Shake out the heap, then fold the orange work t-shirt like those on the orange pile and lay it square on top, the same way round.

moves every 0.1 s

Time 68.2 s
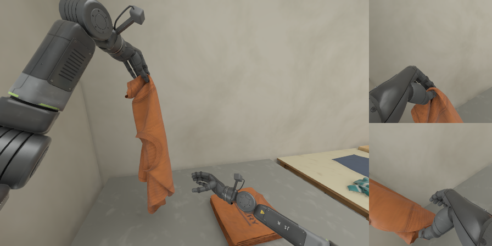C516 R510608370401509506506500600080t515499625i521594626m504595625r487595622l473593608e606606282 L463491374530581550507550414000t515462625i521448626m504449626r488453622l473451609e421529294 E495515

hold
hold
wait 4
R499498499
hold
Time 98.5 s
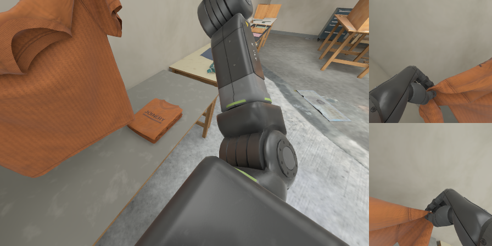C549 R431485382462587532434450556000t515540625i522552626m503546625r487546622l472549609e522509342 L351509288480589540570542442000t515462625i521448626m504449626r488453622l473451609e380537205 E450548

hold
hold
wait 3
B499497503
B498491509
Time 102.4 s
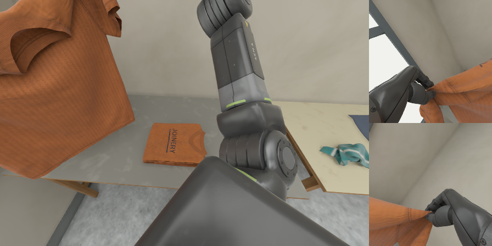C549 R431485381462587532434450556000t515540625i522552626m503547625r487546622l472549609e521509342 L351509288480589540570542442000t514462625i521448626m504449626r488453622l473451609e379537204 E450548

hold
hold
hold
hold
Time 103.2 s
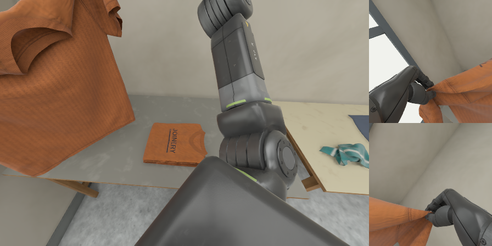C549 R431485382462587532434450556000t515540625i522552626m503547625r487546622l472549609e522509342 L351509288480589540570542442000t514462625i521448626m504449626r488453622l473451609e380537205 E450548

hold
hold
hold
hold
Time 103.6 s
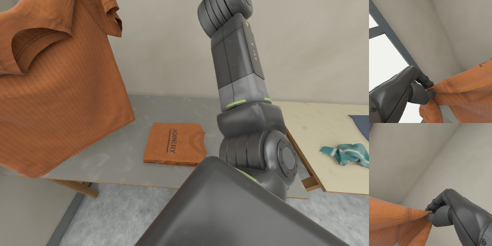C549 R431485382462587532434450556000t515540625i522552626m503547625r487546622l472549609e522509342 L351509288480589540570542442000t514462625i521448626m504449626r488453622l473451609e380537204 E450548

hold
hold
hold
hold
hold
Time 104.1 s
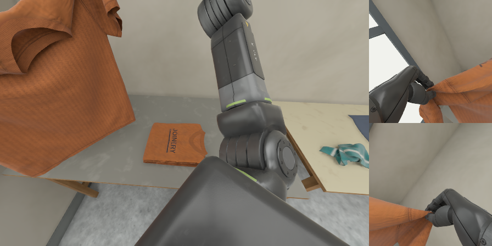C549 R431485382462587532434450556000t515540625i522552626m503547625r487546622l472549609e522509342 L351509288480589540570542442000t514462625i521448626m504449626r488453622l473451609e380537204 E450548

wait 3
R501499505 L507499501500501499500
R502500513501501501500 L513499503500502498500
R504501522 L522500506500503497500
R505502528501502501500 L529500508501503497500
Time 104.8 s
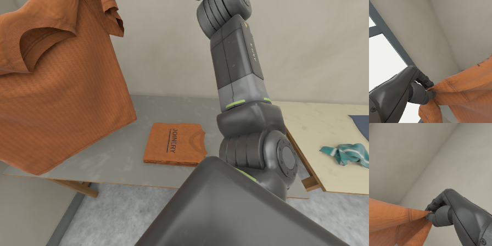C549 R431485387462586533435449556000t515540625i522552626m503547625r487546622l472549609e521510342 L356509290483590540569540440000t514462625i521448626m504449626r488453622l473451609e380537206 E450548

R505502530501502502500 L533501510501504496500
R505502529502503502500 L532501509500504496500
R505502528502503502500 L532501507500504495500
R503502526502502501500 L533501506500504495500
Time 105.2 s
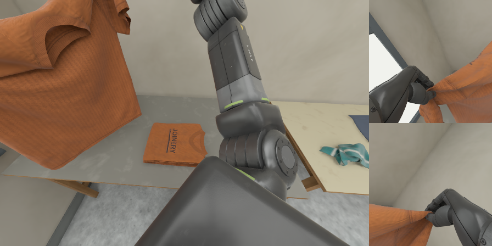C549 R433487399461585536438447558000t515540625i522552626m503547625r487546622l472549609e519511343 L369510294490590542568537437000t514462625i521448626m504449626r488453622l473451609e381537210 E450548

R503502523502502501500 L532502505500504495500
R502502520502502502500 L532502505500504496500
R502502518502503502500 L532502503500504496500
R502503516502503502500 L534501503501505495500
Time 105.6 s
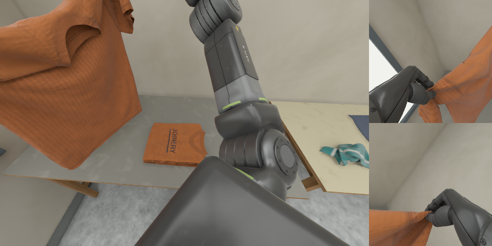C549 R434488409461583539441445558000t515540625i522552626m503547625r487546622l472549609e517512343 L383511296498591542567533433000t514462625i521449626m504449626r488453622l473451609e382537214 E450548

R502503513 L533502502501504495500
R502503511501502501500 L533502501500504495500
R501502509502503501500 L533503501500504496500
R501502509502503501500 L533503500500504496500e503499507
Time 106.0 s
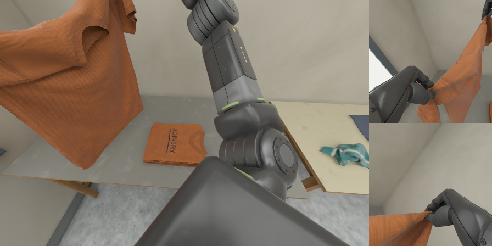C549 R434490415461582542444443560000t515540625i522552626m503547625r487546622l472549609e515513343 L396513298506590543565529429000t514462625i521449626m504449626r488453622l473451609e383538218 E450548

R501503509502502501500 L533504500500504496500e502498504
R500503507502502502500 L533503499500504496500e502491500
R500503506502502502500 L533504499500504496500e502494502
R500503505501502501500 L532504498500503495500e503496505
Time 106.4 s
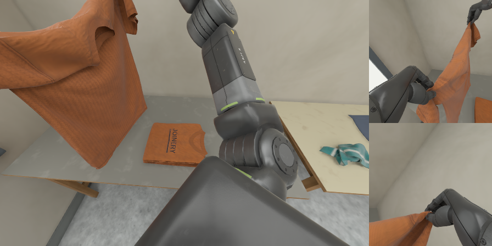C549 R434492419460580545447440560000t515540625i522552626m503547625r487546622l472549609e515515344 L410515298513590542562526426000t514462625i521449626m504449626r488453622l473451609e384536219 E450548

R500503504501502501500 L532504498500503495500e502494502
R500503502501503501500 L531504497500503496500e502492500
R500502500502502501500 L525503496500503497500e502496502
R500501498501501501500 L519503496500503497500e503500506
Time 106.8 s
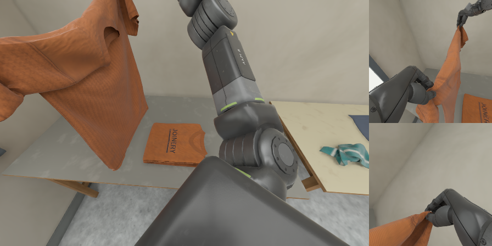C549 R434494421461579547449439560000t515540625i522552626m503547625r487546622l472549609e516516344 L422517298520589541561522423000t514462625i521449626m504449626r488453622l473451609e385533220 E450548

L510500497e501501503
L504500498
L500499498
hold
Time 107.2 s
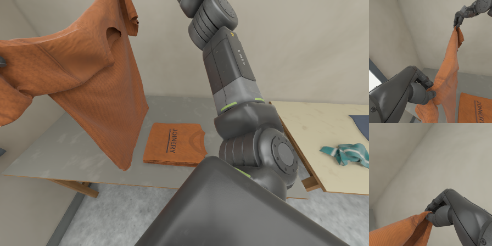C549 R434494421460579547450439561000t515540625i522552626m503547625r487546622l472549609e516517345 L425517298522589541560521423000t514462625i521449626m504449626r488453622l473451609e385534220 E450548

hold
R501498498
hold
L499500498
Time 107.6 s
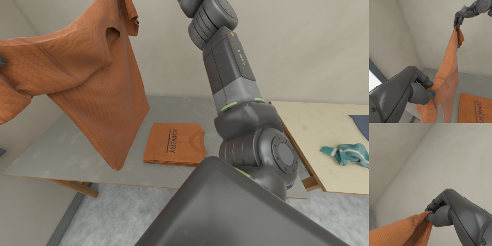C549 R434494421461579547450439561000t515540625i522552626m503547625r487546622l472549609e516517345 L425517298522589541560521423000t514462625i521449626m504449626r488453622l473451609e385534220 E450548

L498500498
L498500498
hold
hold
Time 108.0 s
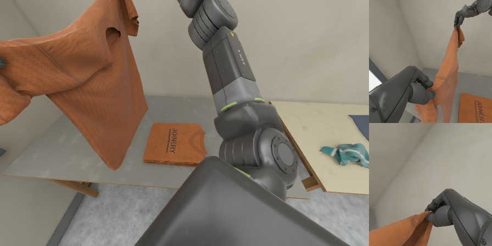C549 R434494421460579547450439561000t515540625i522552626m503547625r487546622l472549609e516517345 L424518298522589541560521423000t514462625i521449626m504449626r488453622l473451609e385534220 E450548

hold
hold
hold
hold
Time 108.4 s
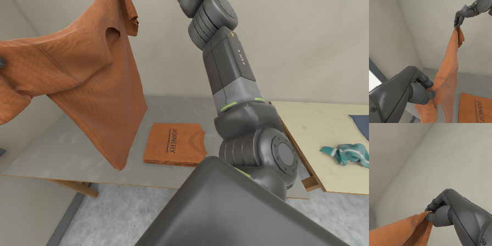C549 R434494421460579547450439561000t515540625i522552626m503547625r487546622l472549609e516517345 L424518298522589541560521423000t514462625i521449626m504449626r488453622l473451609e385534220 E450548

R500501498 L500501498
R500507498e499509500 L500507498e501511505
R500515498e499517500 L500516498e501522507
R500524498e500525502 L500524498e501530508
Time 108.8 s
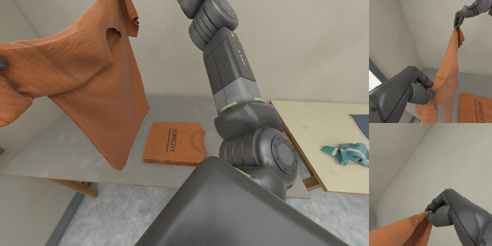C549 R434495421461579547450439561000t515540625i522552626m503547625r487546622l472549609e516517345 L425518298522589541560521422000t514462625i521449626m504449626r488453622l473451609e385536221 E450548

R500527498e503528504 L500527498e500532507
R500526498e501527504 L500526498e499529506
R500522499e499525502 L500523499e500526506
R500521498e499525503 L499522498e500526507
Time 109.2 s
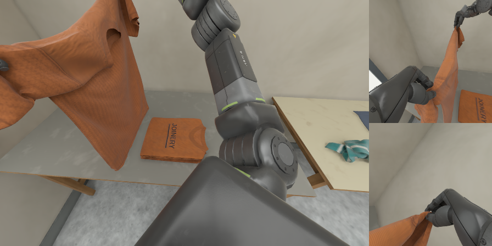C549 R435496421460579547450439561000t515540625i522552626m503547625r487546622l472549609e518518346 L425520297522589541560521423000t514462625i521449626m504449626r488453622l473451609e386538223 E450548

R500521497e499524503 L500521498e500525507
R500521497e500524503 L500521498500500500500e499525507
R501517498e498523502 L500518498e500522508
R502510497e496519501 L501512497e501517509
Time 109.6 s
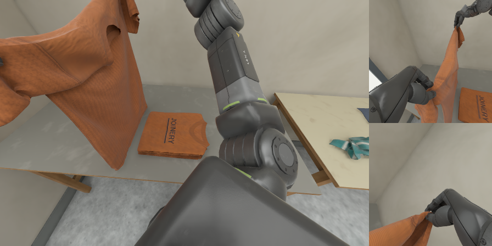C550 R437495419461579547450439561000t515540625i522552626m503547625r487546622l472549609e521518345 L427519295522589541560521423000t514462625i521449626m504449626r488453622l473451609e388538224 E450548

Le502510508
R501497496 L501499497
L501497497
hold
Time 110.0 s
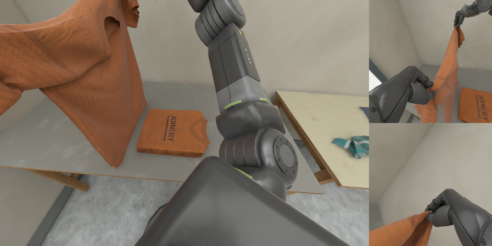C550 R438492417460579547450438561000t515540625i522552626m503547625r487546622l472549609e521517344 L429516294522589541560521423000t514462625i521449626m504449626r488453622l473451609e389537225 E450548

hold
hold
hold
hold
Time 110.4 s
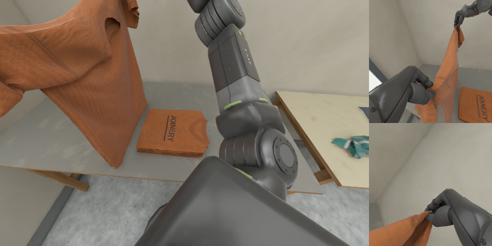C550 R438493418460579547450439561000t515540625i522552626m503547625r487546622l472549609e521517344 L429516294522589541560521422000t514462625i521449626m504449626r488453622l473451609e389537225 E450548

hold
hold
hold
hold
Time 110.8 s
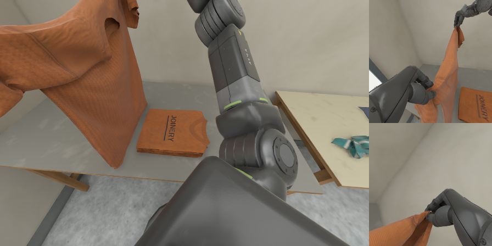C550 R438493418460579547450439561000t515540625i522552626m503547625r487546622l472549609e521517344 L429516294522589541560521422000t514462625i521449626m504449626r488453622l473451609e389537225 E450548

hold
hold
hold
hold
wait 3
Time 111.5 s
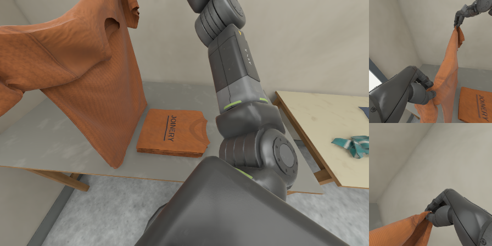C550 R438493418460579547450439561000t515540625i522552626m503547625r487546622l472549609e521517344 L429516294522589541560521422000t514462625i521449626m504449626r488453622l473451609e389537225 E450548

hold
hold
hold
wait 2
R500499499 L500500498
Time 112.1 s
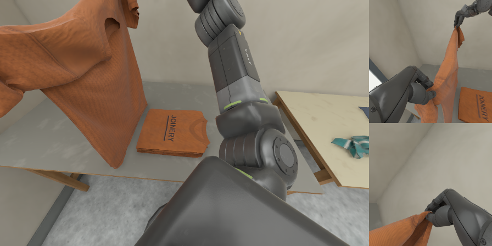C550 R438493418460579547450439561000t515540625i522552626m503547625r487546622l472549609e521517344 L429517294522589541560521422000t514462625i521449626m504449626r488453622l473451609e389537225 E450548

R500503502 L501503501e499500498
R500509505500501499500 L501508504e497501495
R499516507 L500515506e495504492
R495522507499500498500 L497521506e493506488
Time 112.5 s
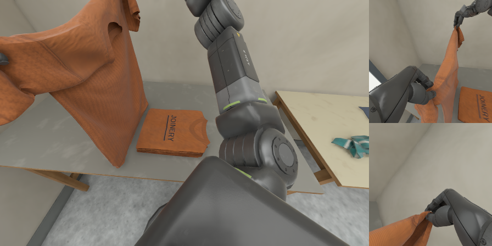C550 R438498420462579547450439561000t515540625i522552626m503547625r487546622l472549609e521519345 L429521297522589541560521422000t514462625i521449626m504449626r488453622l473451609e388538223 E450548

R490523505499500498500 L492523504499499500500e491505483
R486523502499500498500 L487523501e491509483
R483522499499499497500 L483522499499499500500e492516487
R482520499 L481521499
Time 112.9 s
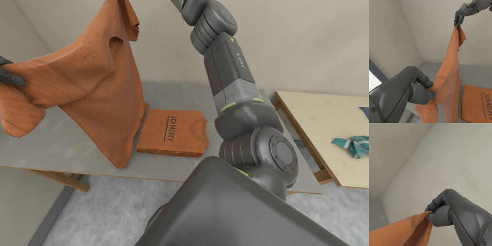C550 R432508422464582545447442562000t515540625i522552626m503547625r487546622l472549609e518523346 L423531298521589540561520423000t514462625i521449626m504449626r488453622l473451609e384542217 E450548

R482520500499499498500 L481522500499499500500
R483521501499500497500 L482522501499499500500
R483522500499499497500 L484522500499499501500
R483522500499499497500 L484523499498499501500
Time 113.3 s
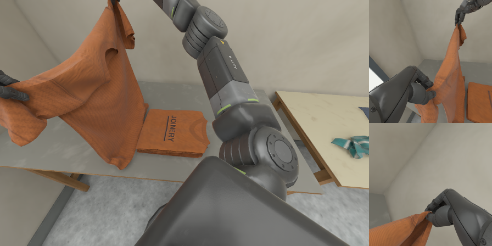C550 R425518423467584543444445562000t515540625i522552626m503547625r487546622l472549609e513525346 L416541299520590538561519423000t514462625i521449626m504449626r488453622l473451609e382550213 E450548

R484523499499499497500 L484523499498499501500
R485523499499500497500 L484524499
R487525499499500497500 L487525499499499500500
R489524499499499497500 L490526499498498501500
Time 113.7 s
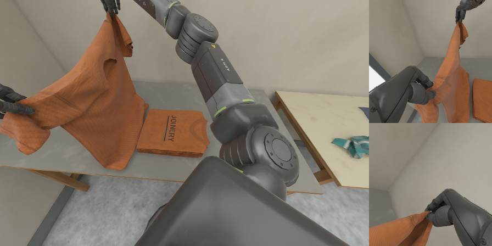C550 R419528423470586542441449563000t515540625i522552626m503547625r487546622l472549609e508528346 L410552299519591536562517424000t514462625i521449626m504449626r488453622l473451609e381557209 E450548

R491526499499499496500 L492527499498498501500
R493526499499500496500 L493527499498498500500
R494527499498500497500 L494527499e501521494
R494527499498500497500 L495528499498499500500
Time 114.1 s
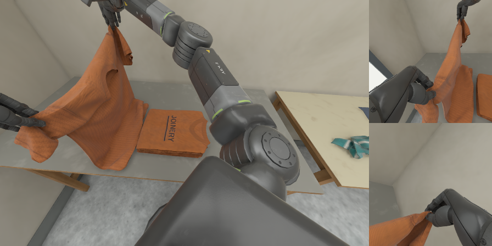C550 R416540424474588539439454564000t515540625i522552626m503547625r487546622l472549609e505532346 L407563300518592534564515425000t514462625i521449626m504449626r488453622l473451609e381564206 E450548

R495527499499500497500 L496528499498499501500
R496526498499500497500 L497527499498498501500
R499522498499500498500 L498522499
R500515499499500498500 L499516499499499500500
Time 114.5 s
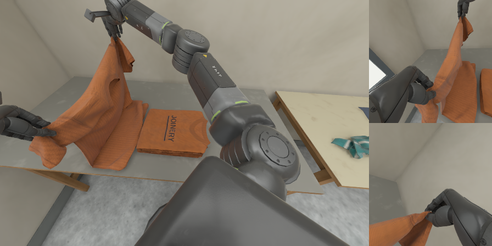C550 R415550424478590538437457565000t515540625i522552626m503547625r487546622l472549609e504536346 L406573300517593533565514426000t514462625i521449626m504449626r488453622l473451609e382570204 E450548

R501507499 L500508498
hold
R501499498
hold
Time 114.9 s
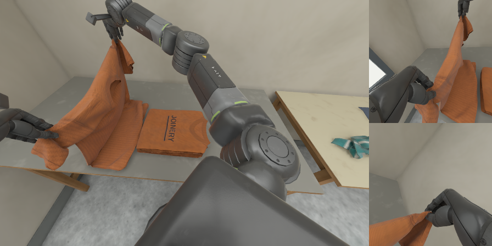C550 R415552424478590538436458565000t515540625i522552626m503547625r487546622l472549609e504537347 L406575300517593532566514426000t514462625i521449626m504449626r488453622l473451609e382572203 E450548

hold
R500498498
hold
R498498498 L500499499
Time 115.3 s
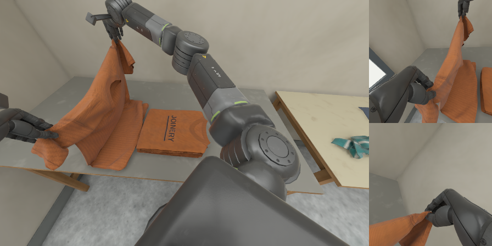C550 R415552424479590538436458565000t515540625i522552626m503547625r487546622l472549609e504537347 L406575300517593532566514426000t514462625i521449626m504449626r488453622l473451609e382572203 E450548

R497499498
L500499499
L500499499
hold
hold
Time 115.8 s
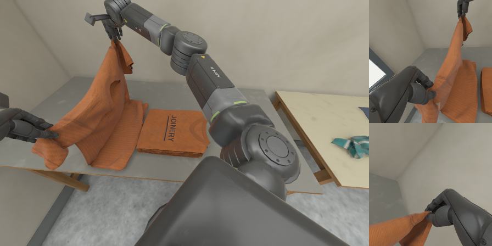C550 R414552424479590538436458565000t515540625i522552626m503547625r487546622l472549609e503537346 L406575300517593532566514426000t514462625i521449626m504449626r488453622l473451609e382572203 E450548

hold
hold
hold
hold
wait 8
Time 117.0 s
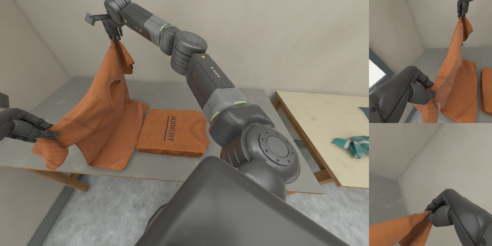C550 R414552424478590538436458565000t515540625i522552626m503547625r487546622l472549609e503537346 L406575300517593532566514426000t514462625i521449626m504449626r488453622l473451609e382572203 E450548

B501501500
B506505500
B516511500
B527518500
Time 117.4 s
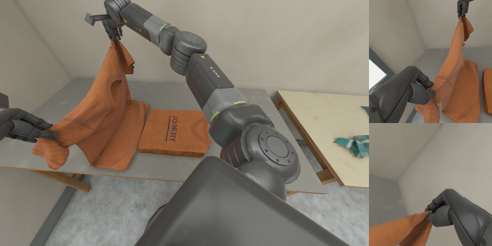C550 R413552424478590538437457565000t515540625i522552626m503547625r487546622l472549609e502537346 L405574300516593532566514426000t514462625i521449626m504449626r488453622l473451609e382572204 E450548

B536526499
B544531499
B549535499
B553537500
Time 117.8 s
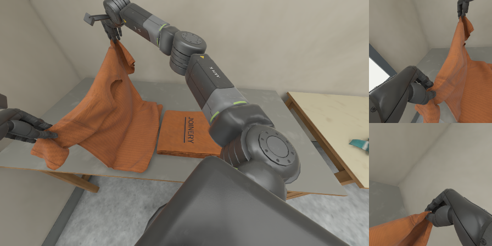C550 R413552424479590538436458565000t515540625i522552626m503547625r487546622l472549609e505537346 L405575300517593532566514426000t514462625i521449626m504449626r488453622l473451609e385572203 E450548

B553538500
B552536499
B548534499
B542530499
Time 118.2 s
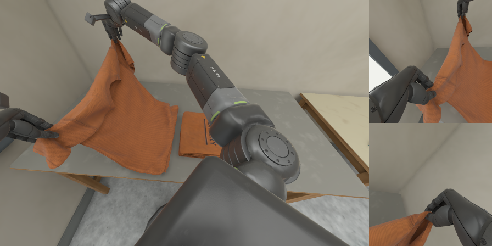C550 R414552424479590538436458565000t515540625i522552626m503547625r487546622l472549609e506537346 L406575300517593532566514426000t514462625i521449626m504449626r488453622l473451609e386572203 E450548

B533524500
B524517500
B513509500
hold
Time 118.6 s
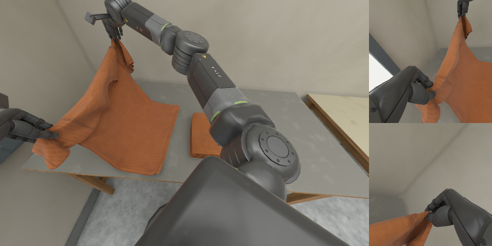C550 R415552424479590538436458565000t515540625i522552626m503547625r487546622l472549609e506537346 L407575299517593532566514426000t514462625i521449626m504449626r488453622l473451609e384571203 E450548

hold
hold
hold
hold
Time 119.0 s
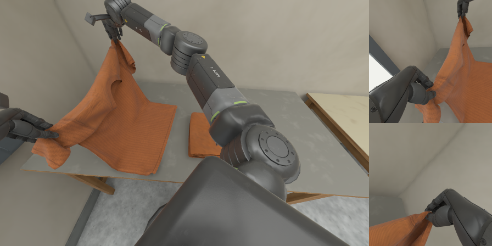C550 R414552424478590538437458565000t515540625i522552626m503547625r487546622l472549609e502537346 L405575300516593532566514426000t514462625i521449626m504449626r488453622l473451609e382572204 E450548

hold
hold
hold
hold
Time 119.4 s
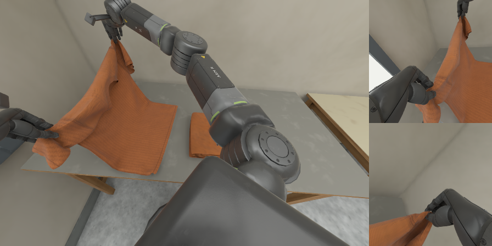C550 R414552424478590538436458565000t515540625i522552626m503547625r487546622l472549609e503537346 L406575300517593532566514426000t514462625i521449626m504449626r488453622l473451609e382572203 E450548

hold
hold
hold
hold
